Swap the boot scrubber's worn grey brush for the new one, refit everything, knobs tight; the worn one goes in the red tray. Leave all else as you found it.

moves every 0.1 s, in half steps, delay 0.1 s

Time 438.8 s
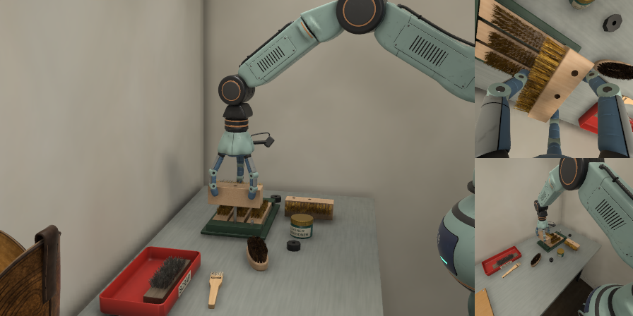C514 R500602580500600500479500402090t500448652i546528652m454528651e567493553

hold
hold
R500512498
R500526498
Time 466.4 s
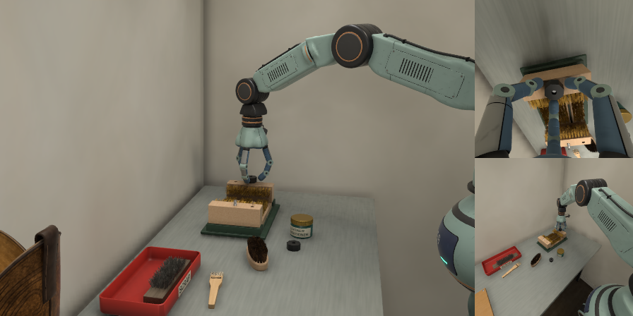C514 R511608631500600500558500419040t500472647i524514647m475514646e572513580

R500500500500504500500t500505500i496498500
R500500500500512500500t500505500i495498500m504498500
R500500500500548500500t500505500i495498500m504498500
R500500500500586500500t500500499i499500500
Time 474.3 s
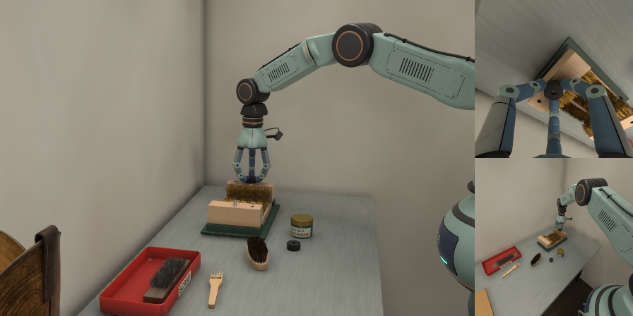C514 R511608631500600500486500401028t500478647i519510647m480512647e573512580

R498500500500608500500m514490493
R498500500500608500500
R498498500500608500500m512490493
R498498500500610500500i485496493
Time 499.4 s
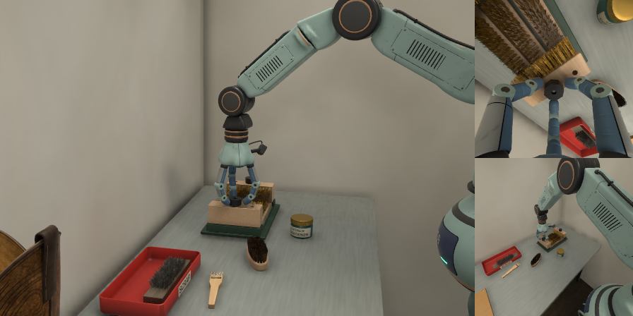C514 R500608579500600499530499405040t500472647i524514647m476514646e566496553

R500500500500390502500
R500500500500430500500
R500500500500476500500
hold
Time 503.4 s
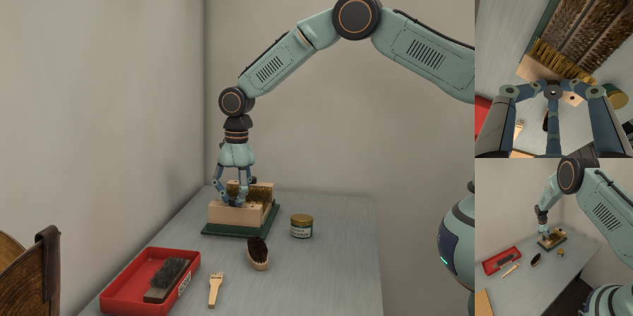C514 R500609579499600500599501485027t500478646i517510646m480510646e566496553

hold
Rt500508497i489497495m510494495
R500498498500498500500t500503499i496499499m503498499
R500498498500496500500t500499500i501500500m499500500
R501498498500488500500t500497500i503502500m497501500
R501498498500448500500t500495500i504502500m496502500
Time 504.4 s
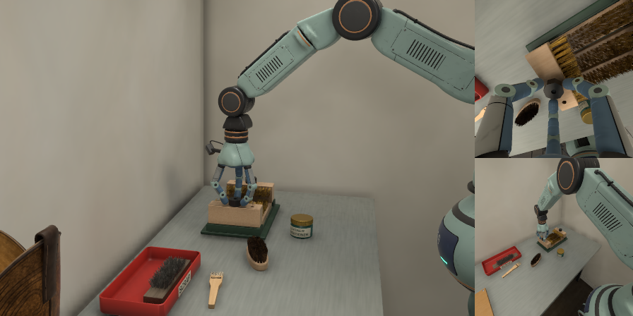C514 R500608579500600499590500544037t500473646i522513647m476513646e566496553

R500500500500380502500
R500500500500382500500
R500500500500382500500
R500500500500382500500
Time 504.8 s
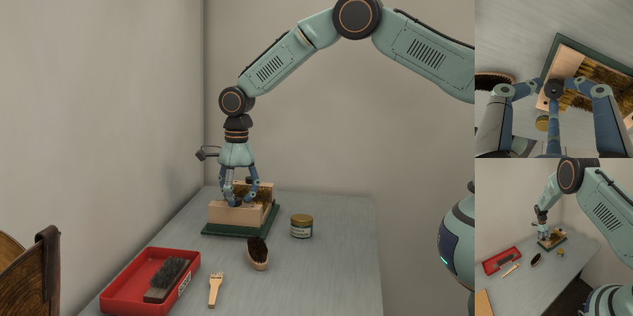C514 R500608579500600500523501597040t500472646i524514647m476514646e566496553

R500500500500382500500
R500500500500382500500
R500500500500382500500
R500500500500380500500
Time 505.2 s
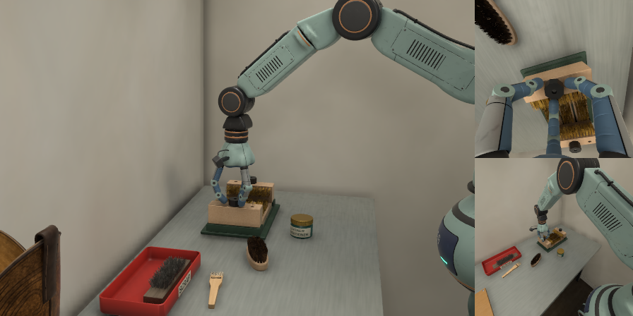C514 R500608579500600500439500579040t500472646i524514647m476514646e566496553

R500500500500382500500
R500500500500380502500
R500500500500380502500
R500500500500382500500
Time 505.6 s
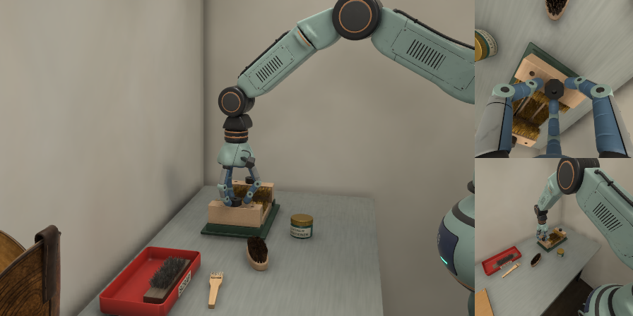C514 R499608579499600500400499502040t500472646i524514647m476514646e566496553

R500500500500380500500
R500500500500382500500
R500500500500382500500
R500500500500382500500
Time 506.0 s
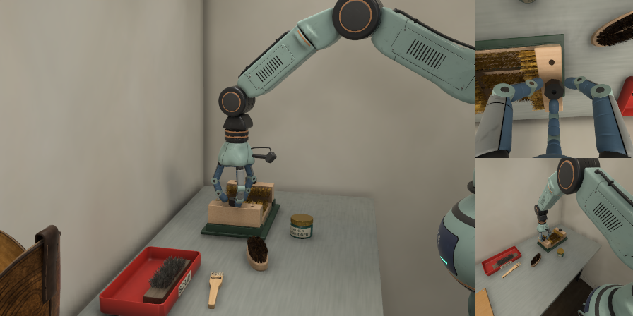C514 R500608579500600499444499417040t500472646i524514647m476514646e566496553

R500500500500382502500
R500500500500380502500
R500500500500382500500
R500500500500380500500
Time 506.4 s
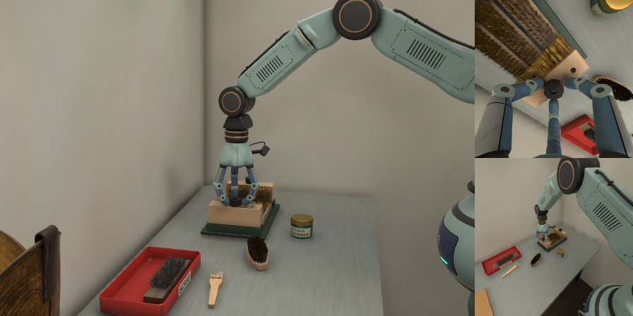C514 R500608579499600499518499402040t500472646i524514647m476514646e566496553

R500500500500390502500
R500500500500430502500
R500500500
hold
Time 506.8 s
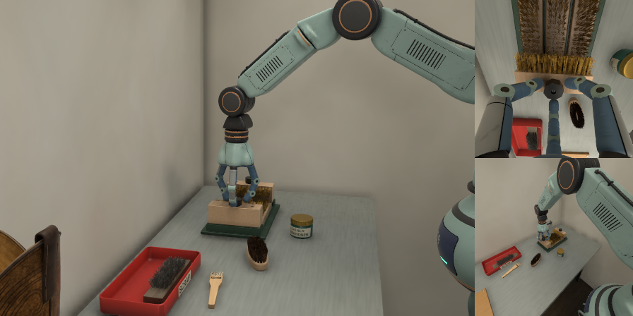C514 R500608579500600499580500440040t500472646i524514647m476514646e566496553

hold
Rt500504500i496497500m504498500
R500500500500502500500
Rt500504500i496497500m504498500
R500500500500510500500t500504500i495497500m504498500
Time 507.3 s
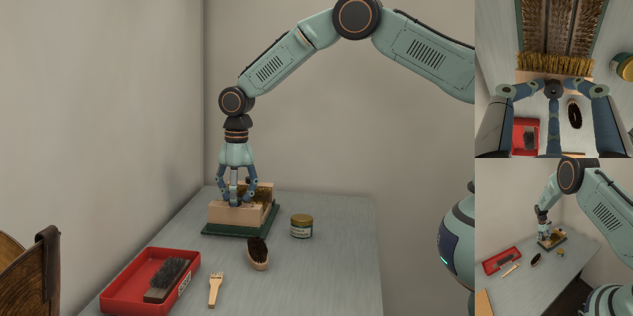C514 R500608579500600499580500440034t500475646i522513647m478513646e566496553

R500500500500548500500t500504500i495498500m504498500
R500500500500588500500t500499500i495498500m499500500
R500500500500606498500t500503499i495497498m504497498
R500502500500610498500t500508497i490495495m510493495
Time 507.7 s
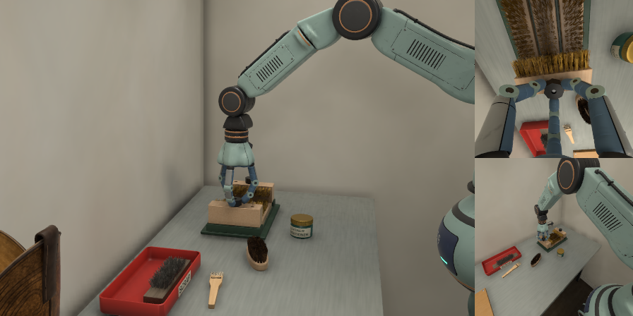C514 R499608579499600499556500417030t500477647i519511648m480512647e566496553

R500502500500610500500t500512495i486493492m515491493
R500500500500610500500m513491493
R500500500500610498500
R500500500500612498500
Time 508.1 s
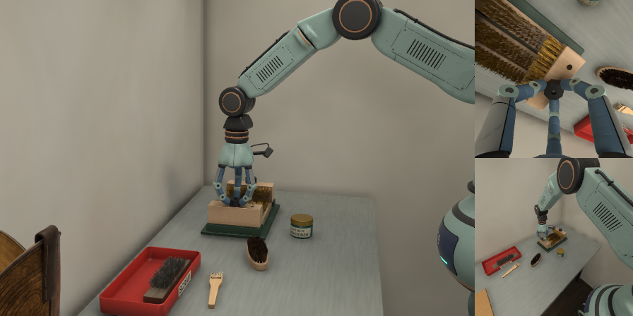C514 R500609579499600499477499403027t500478646i518510646m481512646e566496553

R500500500500610500500i486494493
R500498500500610500500
R500498500500610500500
R500500500500610500500
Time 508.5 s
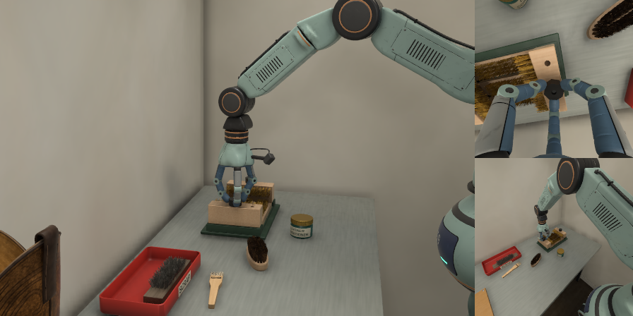C514 R500609579500600500413499451027t500478646i518510646m481512646e566496553

R500500502500610500500
R500500502498612500500
R500500502498610500500
R500500502500610498500
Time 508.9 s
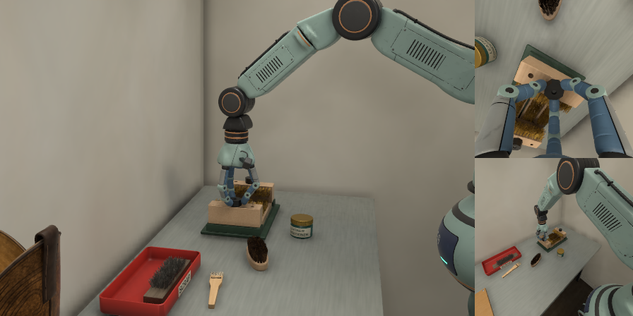C514 R499609579499600500405500532027t500478646i519510646m481511646e566496553

R500500500500612498500
R500500500500608500500
R500498502500610500500m511491494
R500498502500610500500
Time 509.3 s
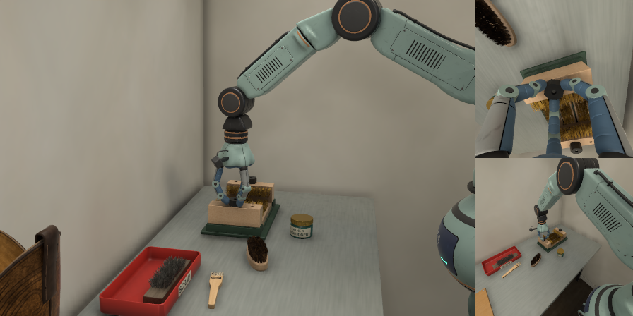C514 R499609579500600499459500591027t500478646i519509646m482511646e565496553

R500500500500610500500
R502500500500610500500
R502500500500608500500
R502500500500608498500
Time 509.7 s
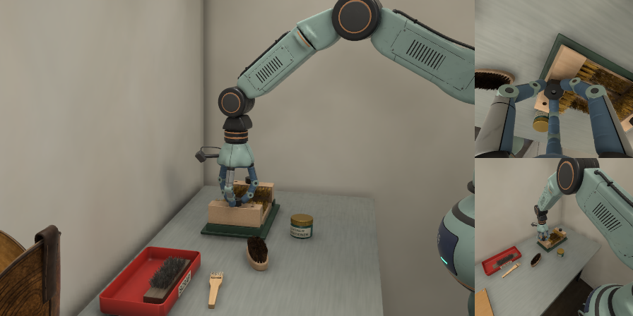C514 R499609579499600500539501592027t500478646i519509646m481511646e566496553

R502500500500610498500
R500500500500612500500
R500500500500610500500
R502498500500604500500
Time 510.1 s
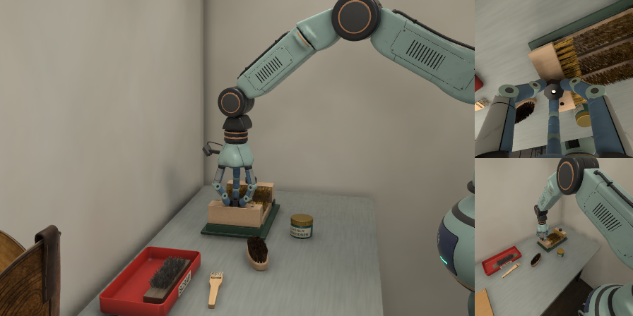C514 R499609579500600499594500535027t500478646i518509646m481511646e565496553

R500498500500564500500
R500500500
Rt500509497i488496495m509492496
R500498500500500500500t500507497i490497496m507493497
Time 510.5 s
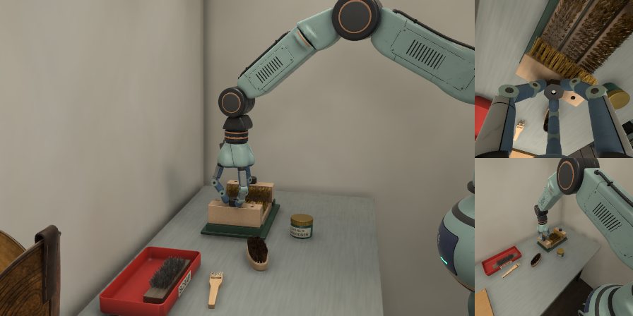C514 R499609579499600499599501485027t500478646i518510646m481511646e566496553

Rt500505498i492498497m506495498
Rt500502499i498499499m502498499
R500500498500498500500t500499500i501500500m500501500
R500500498500496500500t500497500i503501500m498502500
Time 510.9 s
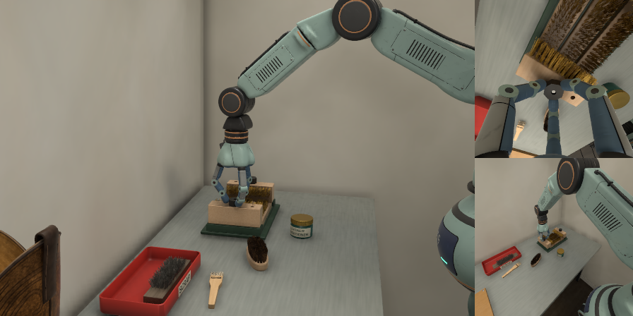C514 R499609579499600499599501486029t500477646i519510646m480511647e566496553

R500500500500488500500t500496500i504502500m497502500
R500500500500450500500
R500500500500406500500i503502500
R500500500500386500500t500499500m498501500
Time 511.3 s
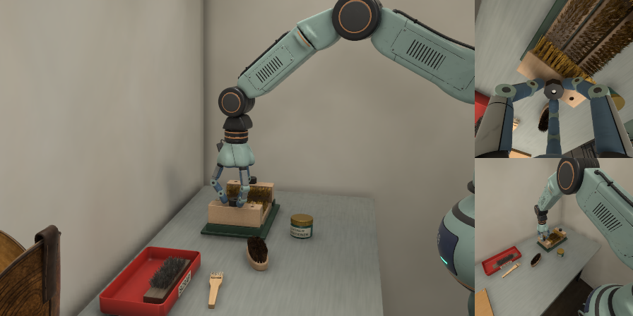C514 R499609579500600499600501503036t500473646i522512647m477513647e566496553

R500500500500382500500
R500500500500380502500t500499500i501501500
R500500500500382502500
R500500500500380500500
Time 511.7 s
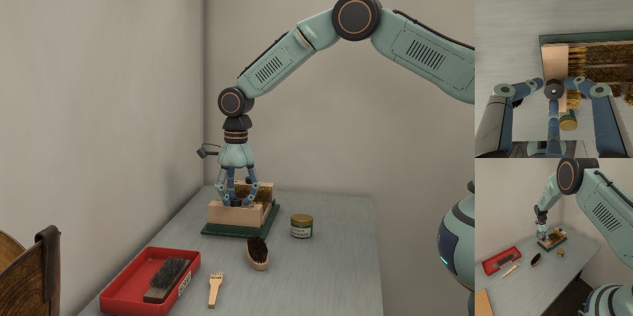C514 R499609579500600499563501578039t500472646i524513647m476514647e566496553

R500500500500380500500
R500500500500382500500
R500500500500380500500
R500500500500380500500
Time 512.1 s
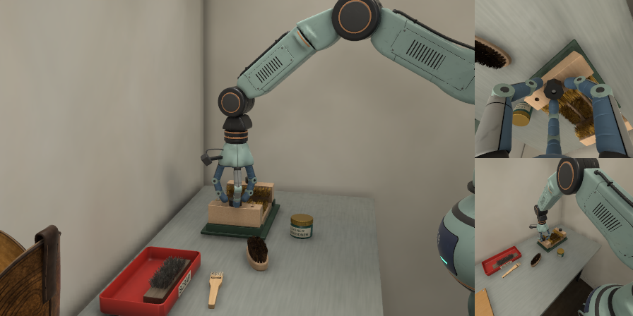C514 R499609579500600500478500598040t500472646i524514647m476514647e565496553

R500500500500380502500
R500500500500380502500
R500500500500382500500
R500500500500382500500
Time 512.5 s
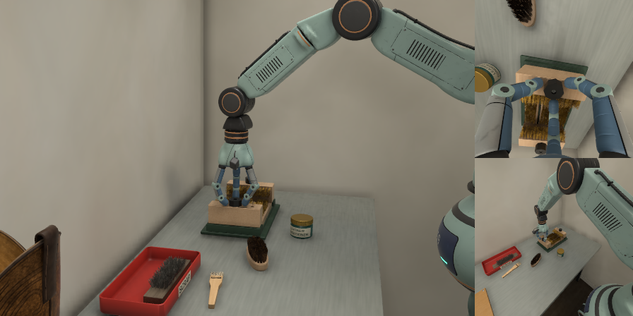C514 R499609579499600500410499544040t500472646i524514647m476514647e566496553

R500500500500380500500
R500500500500382500500
R500500500500390500500
R500500500500430500500
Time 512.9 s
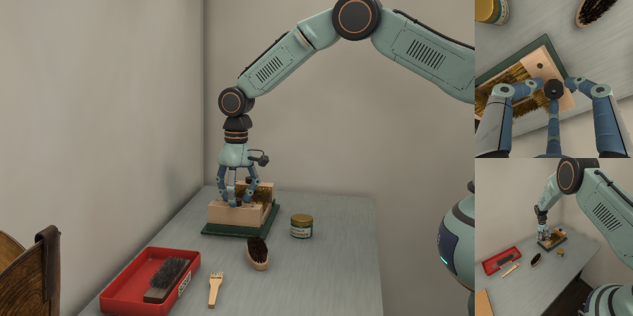C514 R499609579500600499409499458040t500472646i524514647m476514647e566496553

R500500500500474500500
hold
hold
Rt500504500i496498500m504498500
R500500500500502500500
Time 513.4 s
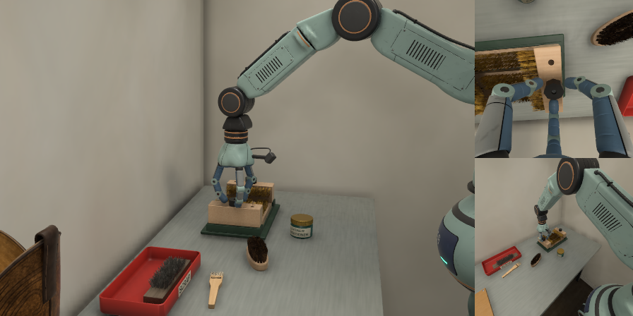C514 R499609579500600499427499432040t500472646i524514647m476514647e565496553

Rt500504500i496498500m504498500
R500500500500504500500t500504500i495498500m504498500
Rt500504500i496498500m504498500
R500500500500508500500t500502500i495497500m501500500
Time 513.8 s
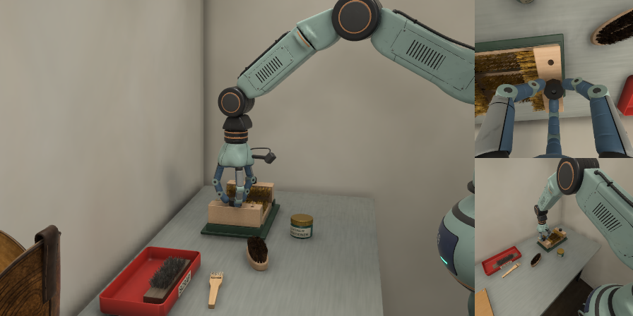C514 R499609579500600499426499433031t500476646i520512647m479512647e565496553

R500500500500542500500t500508497i490494495m511494495
R500500500500576500500t500517492i479488487m522487487
R500500500500590500500t500519490i476487484m524485484
R500498500500594500500t500520490i475486484m525485484
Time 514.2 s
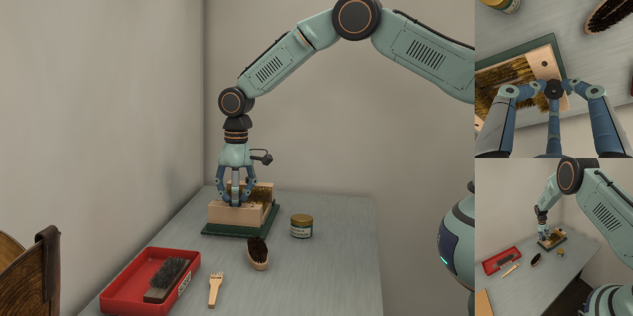C514 R499609579500600499409499459027t500478646i519510647m481511646e566496553

R500498500500594500500t500522488i472485481m527484482
R500498500500594500500t500524487i469483478m530483479
R500498500500594500500t500525486i468482477m531482478
R500498500500596500500
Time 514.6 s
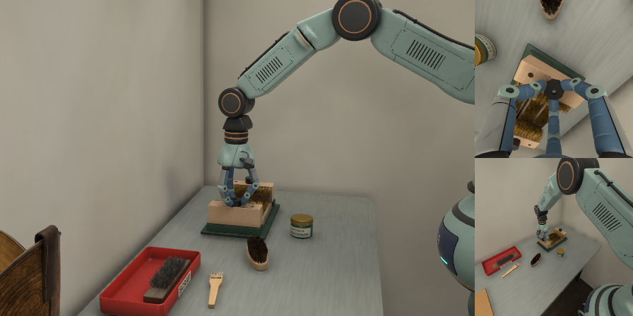C514 R499609579500600500404500527026t500479646i518510646m482510646e566496553

R500498500500596500500
R500498500500596500500
R500498500500596500500
R500498500500592500500
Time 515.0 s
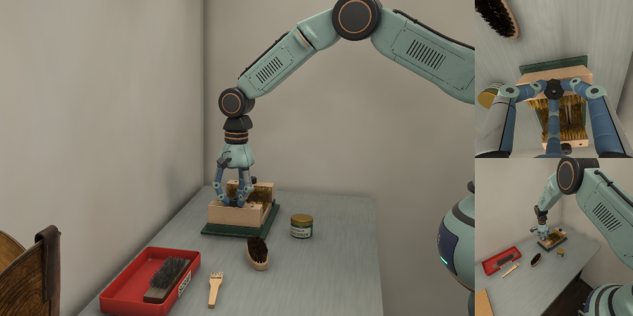C514 R500609579500600500445500584026t500479646i518510646m482510646e566496553

R500496500500576500500
R500496500500562500500
R500498500500554500500
R500498500500552500500i467484476
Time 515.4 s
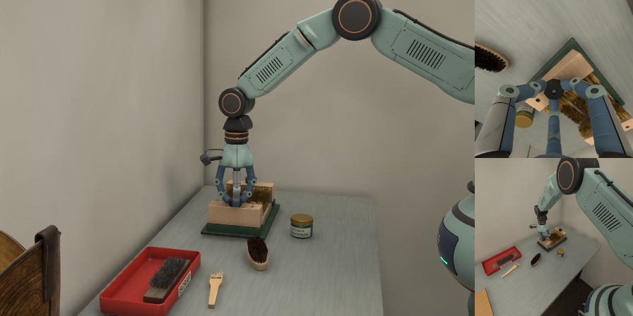C514 R500609579500600500500500600026t500479646i519509646m483511646e566496553

R498496500500552500500
R498496500500552500500m528481479
R499496502500554500500
R499496502500552500500i465487476m527478479
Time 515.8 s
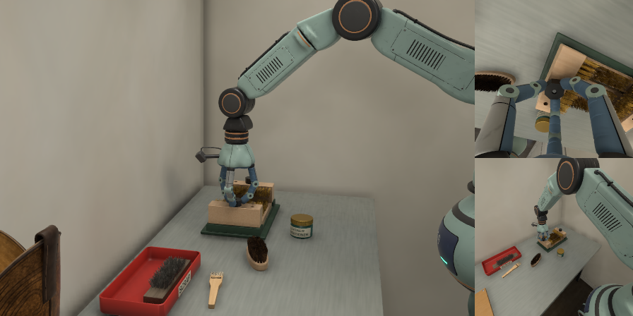C514 R500609579500600500538500593026t500479646i520508646m484513646e566496553

R500496502500540500500
R500496502500526500500i463492477m524474479
R500496502500520500500m522472479
R500496502500518500500i462494476
